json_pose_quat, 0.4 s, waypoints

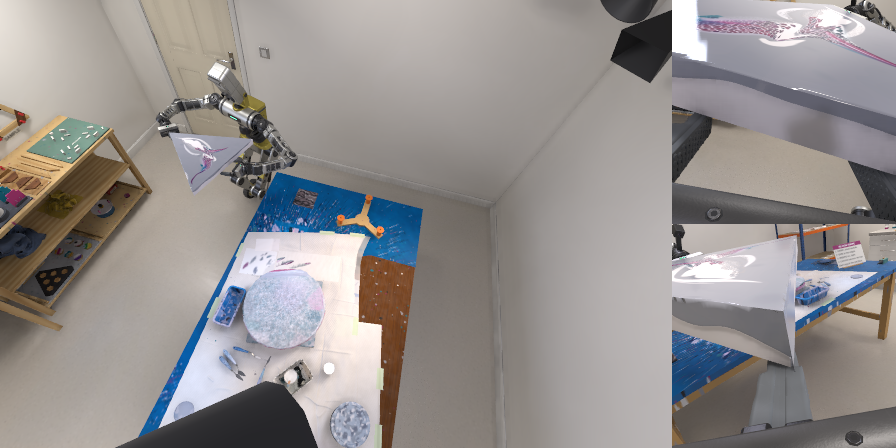R 503 -133 1119, 38 91 -15, 92 -37 8, 0. L 469 280 1117, 27 -93 -24, -96 -26 -6, 110. Base. Camera 1251 1452 2489, -50 -25 -83, -54 84 7
{"right": {"position": [0.503, -0.133, 1.119], "rotation": [0.338, -0.613, -0.446, -0.557], "gripper": 0.000}, "left": {"position": [0.469, 0.280, 1.117], "rotation": [0.355, 0.613, -0.492, 0.506], "gripper": 0.110}, "base": [0.000, 0.000, 0.000]}

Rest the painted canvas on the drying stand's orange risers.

{"right": {"position": [0.502, -0.133, 1.120], "rotation": [0.338, -0.613, -0.446, -0.558]}, "left": {"position": [0.469, 0.280, 1.118], "rotation": [0.353, 0.612, -0.493, 0.508]}, "base": [-0.004, 0.000, -0.021]}
